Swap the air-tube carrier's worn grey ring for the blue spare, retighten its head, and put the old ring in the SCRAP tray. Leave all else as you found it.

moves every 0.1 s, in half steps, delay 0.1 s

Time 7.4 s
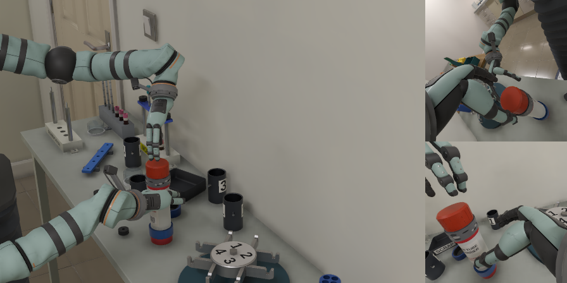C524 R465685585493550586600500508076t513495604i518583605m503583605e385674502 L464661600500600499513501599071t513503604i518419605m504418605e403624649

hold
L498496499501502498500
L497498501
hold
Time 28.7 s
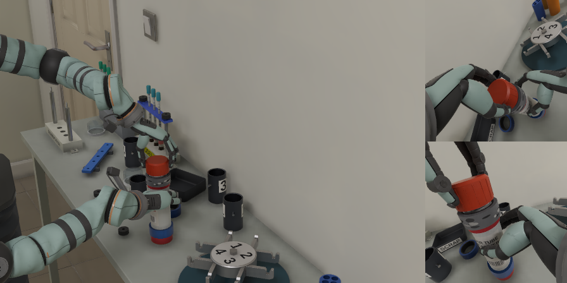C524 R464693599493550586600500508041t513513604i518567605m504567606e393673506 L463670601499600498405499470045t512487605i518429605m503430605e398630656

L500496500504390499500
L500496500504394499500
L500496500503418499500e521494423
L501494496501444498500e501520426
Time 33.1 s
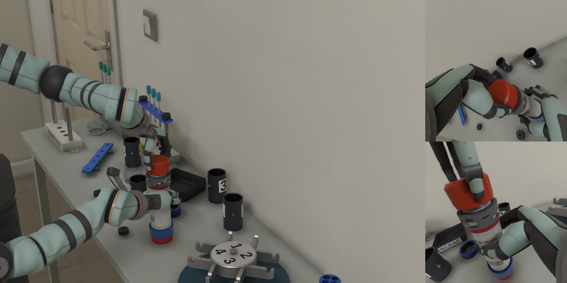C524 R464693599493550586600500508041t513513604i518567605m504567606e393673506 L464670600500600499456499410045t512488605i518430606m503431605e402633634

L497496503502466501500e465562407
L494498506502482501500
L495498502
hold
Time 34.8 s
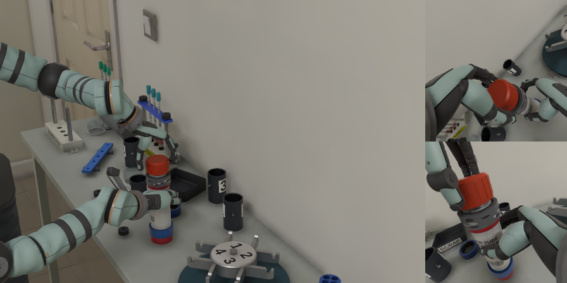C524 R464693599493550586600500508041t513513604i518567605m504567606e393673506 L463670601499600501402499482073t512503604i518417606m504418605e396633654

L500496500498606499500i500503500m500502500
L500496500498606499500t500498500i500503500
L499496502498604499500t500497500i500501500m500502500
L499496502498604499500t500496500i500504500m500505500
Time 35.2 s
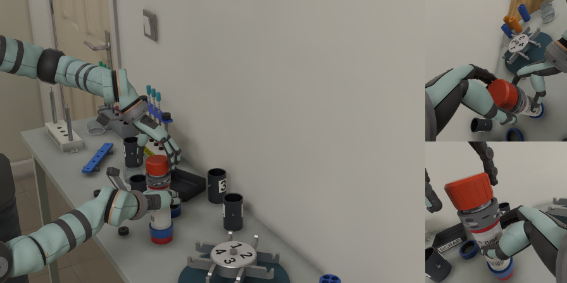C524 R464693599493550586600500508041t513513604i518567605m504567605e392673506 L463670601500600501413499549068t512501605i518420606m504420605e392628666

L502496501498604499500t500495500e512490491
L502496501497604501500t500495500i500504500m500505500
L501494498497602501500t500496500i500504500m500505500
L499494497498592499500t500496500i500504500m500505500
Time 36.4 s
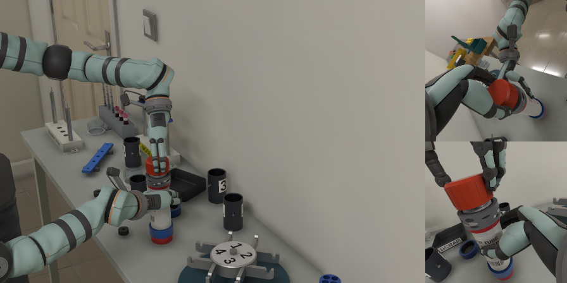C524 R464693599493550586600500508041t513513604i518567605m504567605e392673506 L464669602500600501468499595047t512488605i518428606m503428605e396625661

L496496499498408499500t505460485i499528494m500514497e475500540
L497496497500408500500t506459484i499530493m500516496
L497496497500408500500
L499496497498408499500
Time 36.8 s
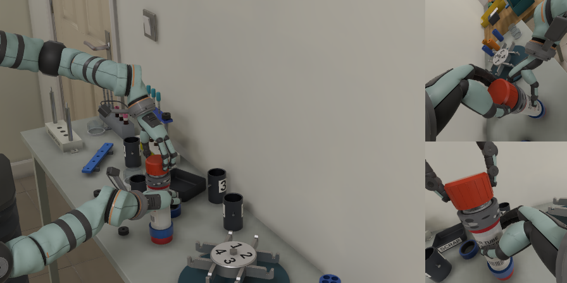C524 R464693599493550586600500508041t513513604i518567605m504567606e392673506 L463669601499600500410499544045t511487605i519428605m503429605e393625667

L501496498500406500500i498530493e510520472
L501496498500406500500
L500496500501408498500
L500496500503422499500
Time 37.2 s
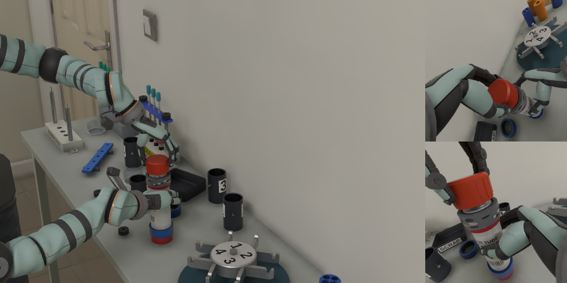C524 R464693599493550586600500508041t513513604i518567605m504567606e393674506 L463669601500600499402500478045t512487605i518429605m503430605e396629659

L500494500503440499500t504468490i499523496m501512498
L499496502503466499500t501488499i500508500m500504500
L499496502t500501500i500499500m500499500
L499496502502502501500i500498500m500499500
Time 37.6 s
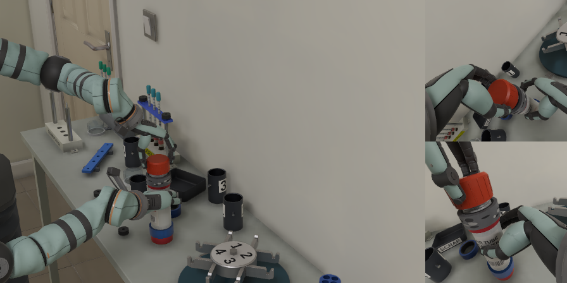C524 R464693599493550586600500508041t513513604i518567605m504567606e393674506 L463669601500600500409500458049t511490605i518428606m503429605e398631653

L499496502502512501500t500500499i500498500m500498500
L499498502500532500500t500501500i500497500m500497500
L499498502500554500500t500504500i500494500m500494500
Rt502542483i500472492m499484495 L497500503500576500500t500513499i500489500m500489500
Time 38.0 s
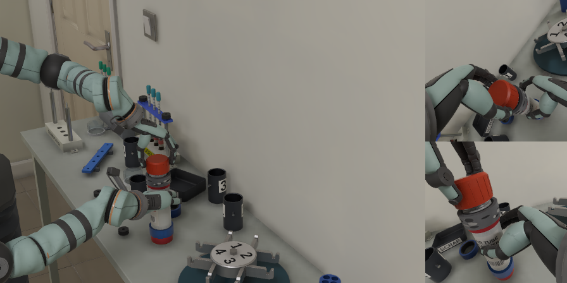C524 R464693599493550586600500508041t513513604i518567605m504567605e393674506 L464669601500600501401500487057t512493605i518422606m503424605e397630657

L497500501500594500500t501514499
L497498501497602501500t501508500i500497500m501496500
L499496502497604501500t501495501i500502500m501504500
L501496503498602499500t500493501i500504500
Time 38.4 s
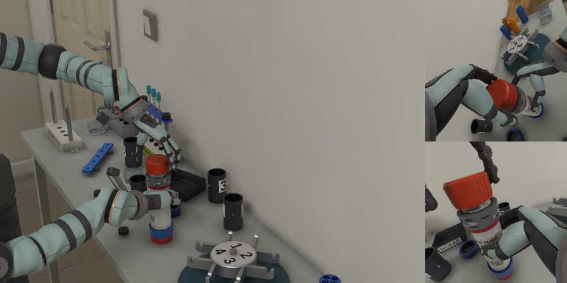C524 R464693599493550586600500508041t513513604i520566605m503566605e392674506 L463670602499600501419499559069t513501605i518418606m504420605e393625667

L502498501498602499500t500495500i500503500m500505500
L500496500498602499500t500497500i500503500m500505500
L499496497498600499500t500497500i500503500m500505500
L499496497498590499500t500496500m500505500
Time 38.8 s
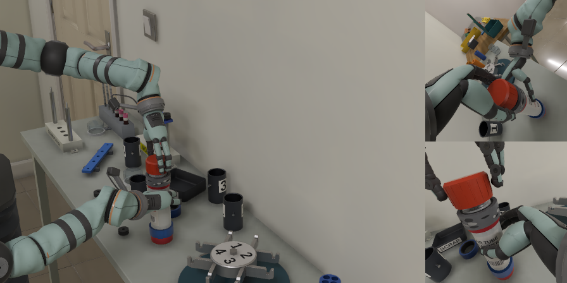C524 R464693599493550586600500508041t513513604i520566605m503566605e392674506 L464670602500600501473499596061t513497605i518421606m504425605e397624661

L499496497498574499500i500503500m500505500
L498498499500550500500t500497500m500505500
L498498499502526501500t500497500i500503500m500501500
L497496501502488501500t500497500i500503500m500499500
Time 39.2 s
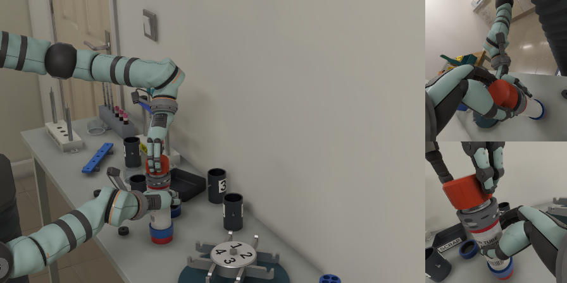C524 R464693599493550586600500508041t514513604i520566605m503566605e392674506 L464669601500600500512500599053t513492605i518425606m503429606e403622651

L497494501500452500500t500497500
L497494503501422498500t500497500i500503500
L497496503501402498500t500502500
L496496501498392499500t500501500i500498500
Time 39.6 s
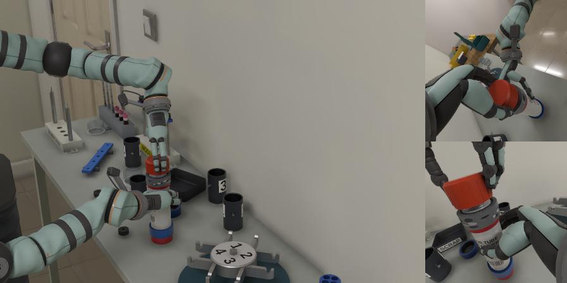C524 R464693600493550586600500508041t514513604i520566605m503566605e392674506 L464669602500600501460499592051t513491605i518427606m503427606e396623663

L496494499498392499500t501485498i499508500m500506499
L497494497498392499500t502468493i499520498m500512498e495498509
Rt503542483i497472492 L499496496500390500500t504459485i499528494m500516496
L501496498500390500500
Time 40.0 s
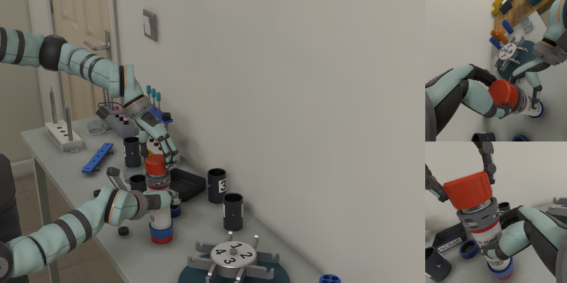C524 R464693599493550586600500508041t514513604i520566605m503566605e393673506 L463669601499600500406499534046t512487604i518428606m503429605e395622667

L501496498501390498500t505459484i499529493m501518496
L501494498501390498500
L501494498503392499500
L500496500503408499500
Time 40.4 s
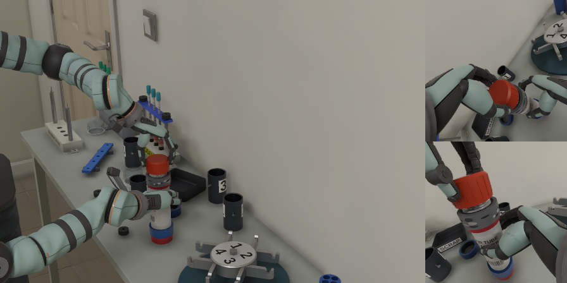C524 R464693599493550586600500508041t514513605i520567606m503566605e393673506 L463669601499600499411499454045t512488605i519430605m504430605e401625653

L498494499503428499500
L497494501503458499500
hold
hold
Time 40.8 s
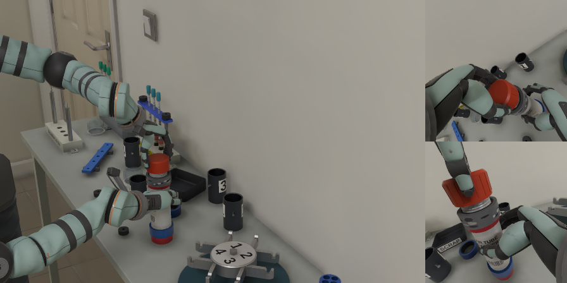C524 R464693599493550586600500508041t514513605i520567606m503566605e393673506 L463668601501600500432500427045t512488605i519430605m504430605e403626645

hold
Lt506458483m500516496
hold
L497496501
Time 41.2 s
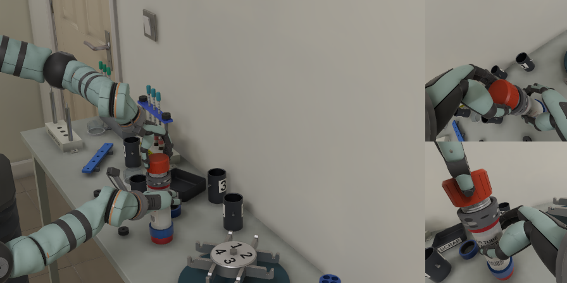C524 R464693599493550586600500508041t514513605i520567606m503566605e392673506 L463668601500600500432500427045t513488605i519429605m503430605e403626645

L494492504
L484490509
L466490518
L448496526499498502500
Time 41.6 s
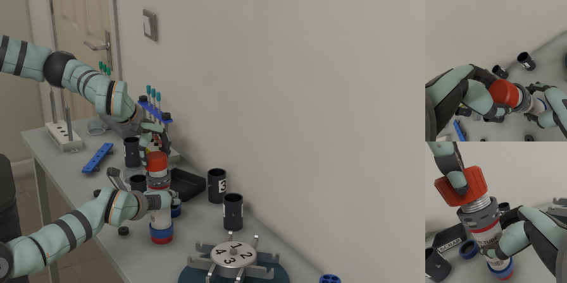C524 R464693599493550586600500508041t514513605i520567606m503566605e392673506 L460667603501600500432500427045t513487605i519429605m503431605e402626648

L434504536
L425518543
L426530548
L429542549
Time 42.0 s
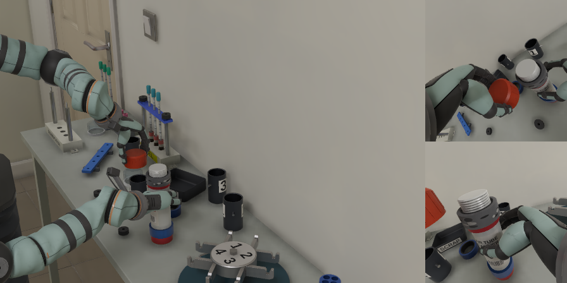C524 R464693599493550586600500508041t514513605i520567606m503566605e392673506 L443672613501600500432500427045t513487605i519429605m503431605e395630661

L434550549502498501500
L440558549
L448562550499498502500
L457568550499498502500
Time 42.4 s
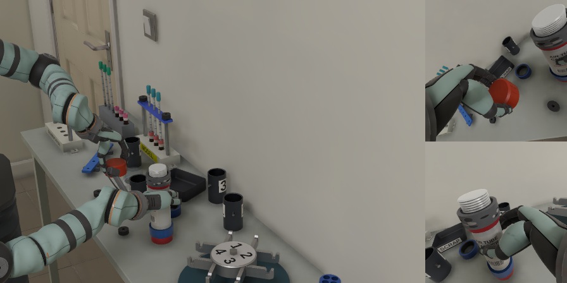C524 R464693599493550586600500508041t514513605i520567606m503566605e392673506 L432684623500600500433500426045t513487605i519429605m503431605e382636672

L464572549
Ri497471491m501485496 L470574549500498500500e454512528
L472576549e457508525
L472574548e461508520
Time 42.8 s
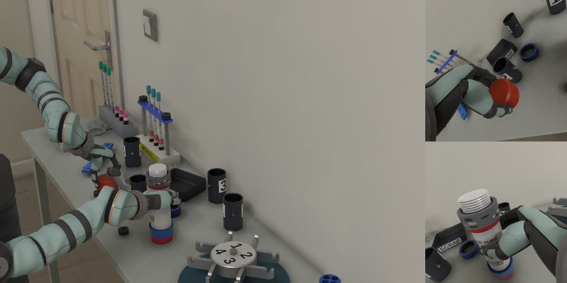C524 R464693600493550586600500508041t514513605i517567605m504566605e393673506 L425701634500600500434500425045t513487605i519429605m503431605e371640678

L474570544e467508514
L479560535500498500500e476508508
L484544526e483506505
L490528516e491504501
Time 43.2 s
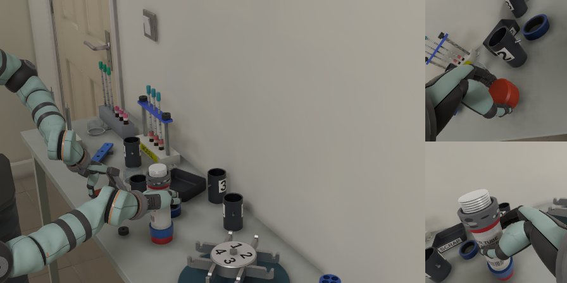C524 R464693600493550586600499508041t514513604i517567605m504566605e393673506 L421715642500600500434500425045t513487605i519429605m503431605e366641680

L496514505
L498504499t501477495i499515499m501508499
L498498499500502500500t500499500i500500501m500500501
L498498499500504500500t500501500i500499500m500499500
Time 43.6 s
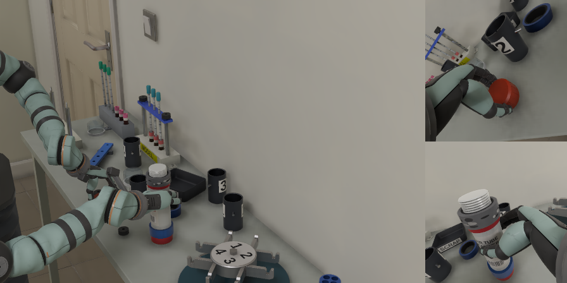C524 R464693600493550586600499508041t514513605i517567605m504566605e393673506 L420717643500600500434500425048t513489605i519427606m503430606e365642680

Lt500501500i500499500m500499500
Lt500501500i500499500m500498500
Lt500502500i500498500m500497500
Lt500510499i500492500m500492500
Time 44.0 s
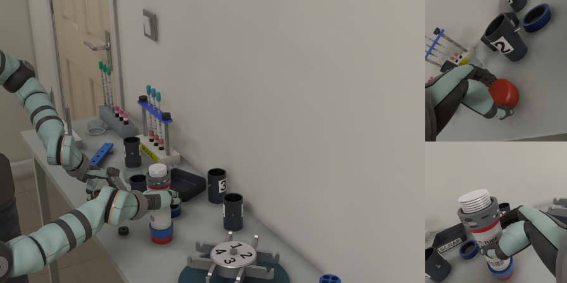C524 R464693600493550586600499508041t514513605i517567605m504566605e393673506 L420717643500600500433500426052t513491605i519426606m503428606e365642681

Lt500513499i499489500m500488500
Rt501542483 L501496498t500510500m500492500
L501496496t500504500i499498499m500497499
Li500503500m500502500
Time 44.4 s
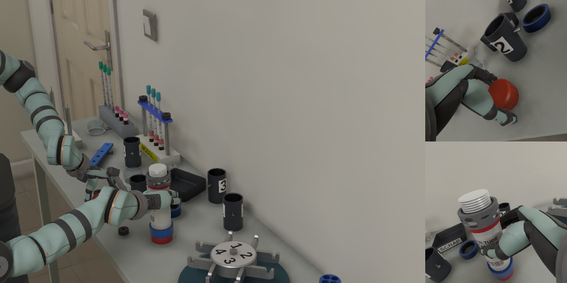C524 R464693600493550586600499508041t513513604i517567605m504566605e393673506 L421717643500600500433500426073t513503604i518417606m503418605e365642680

Li500504500
hold
hold
L501488498500502500500t499501500i500499499m500499499
L501476498500504500500
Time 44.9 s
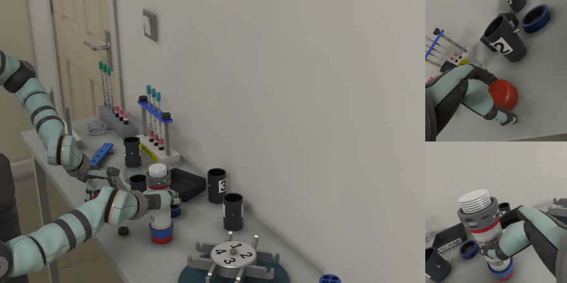C524 R464693600493550586600500508041t513513604i517567605m504566605e393673506 L421716643500600500433500426070t513502604i518420606m503420605e365641681

L501456496500508500500i500499500m500499500
L503438492500514500500e505466521
L510424484500522500500e513456522
L521418478500526500500e519454517
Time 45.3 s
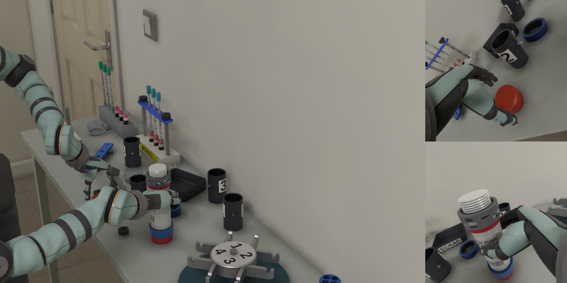C524 R464693600493550586600500508041t513513604i517567605m504567605e393673506 L422704641500600500425500434072t512503604i518418605m503418605e366635685

L534422470500528500500e530458506
L549432462500528500500e542462496
L563442454500530500500
L569448448500530500500
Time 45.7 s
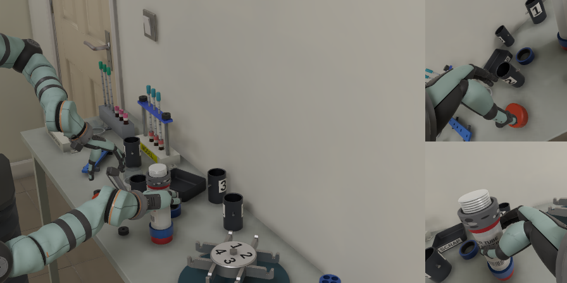C524 R464693600493550586600500508041t513513604i517567605m504567605e393673506 L430690635500600500414500449072t512503604i518418606m503419605e375626684

L574450448500530500500
L574450448500528500500
L572452447500528500500
L570454446498530499500
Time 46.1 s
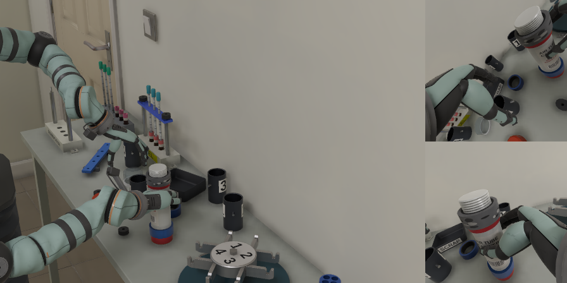C524 R464693600493550586600500508041t513513604i517567605m504567605e392673506 L447680623499600500405500470072t512503604i518418606m503419605e387621677

L566462441498530499500e546474461
L558472438499528497500e543482456
L544490437501526498500e535496455
L530506441501522498500t500496500i500502500m500503500
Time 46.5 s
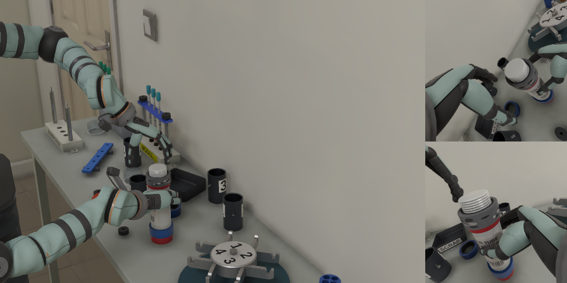C524 R464693600493550586600500508041t513513604i517567605m504566605e392673506 L460673610500600500400500491072t512503604i518418606m503419605e396617667

L516516455498514499500t500494500i500504500m500505500
L506518472498508499500t500494500i500504500
L500514487t500494500i500504500m500505500
L499510497t500494500i500504500m500505500
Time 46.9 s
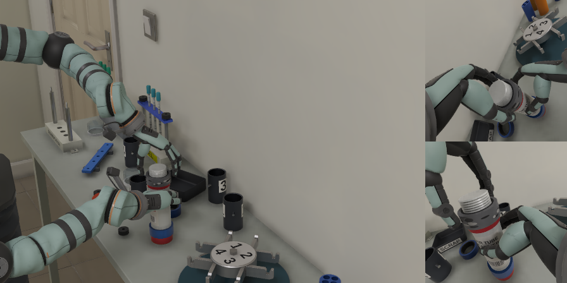C524 R464693600493550586600500508041t513513604i517567605m504567605e392673506 L464677601500600500400500501060t513497604i518423606m503424605e399619662

Lt500494500i500504500m500505500
L497500501500502500500t500499500i500504500m500505500
Lt500501500i500499500m501500500
L500498500t501483499i500509500m500505499
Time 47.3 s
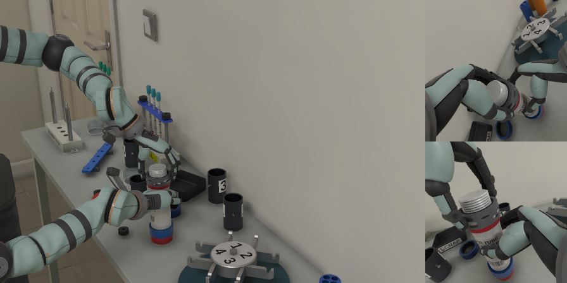C524 R464693600493550586600500508041t513513604i517567605m504567605e392673506 L464678601500600500400500502056t513495604i518426605m503427605e398620662

Lt502466494i499520498m500510498
Lt504456486i499528495m500515497
hold
Lt504456486i499529494m501517497
hold
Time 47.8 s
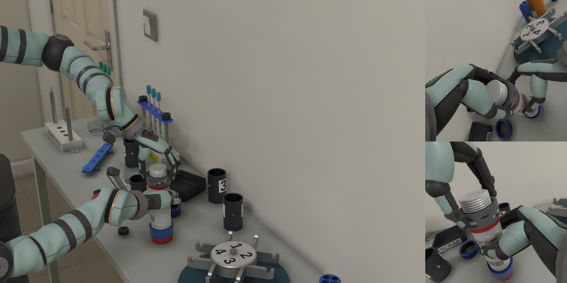C524 R464693599493550586600500508041t513513604i517567605m504567605e393673506 L464678601500600500400500502051t513492605i518428605m503428605e398620662

Lt503457485
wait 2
L498490499
L498480499
L499462502
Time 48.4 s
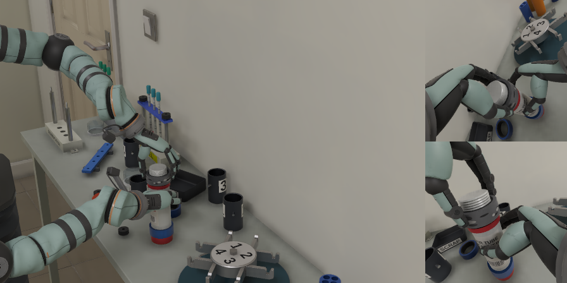C524 R464693600493550586600500508041t513513604i517567605m504567605e392673506 L464675601500600500400500502051t513491605i518428605m503428605e399619662

L497448503500502500500
L489450513500504500500
L477466528500506500500
L464494547500506500500
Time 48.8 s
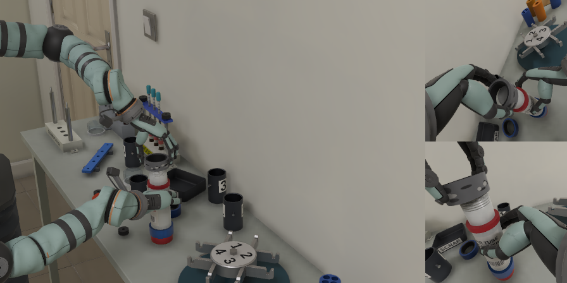C524 R464693599493550587600500508041t513513604i517567605m504567605e392673506 L462667604500600500400500505051t513491605i518428605m503428605e397614667

Rt500542483 L454522558500506500500
L455548556500506500500e450520550
L459568549500508500500e452530538
L469584534500508500500e463542521
